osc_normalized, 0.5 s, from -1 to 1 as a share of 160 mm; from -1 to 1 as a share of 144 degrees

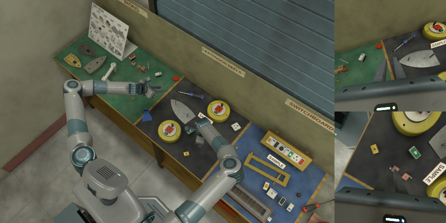R 637 13 60, 0 0 -100, 87 50 0, 24. L 718 442 132, 70 -9 -71, -12 -99 0, 24. Camera 105 -362 1657, 30 38 -88, 71 -70 -6

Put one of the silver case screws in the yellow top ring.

[0.000, -0.003, -0.042, 0.000, 0.002, 0.000, 0.62, 0.000, 0.000, 0.000, 0.000, 0.000, 0.000, 0.63]
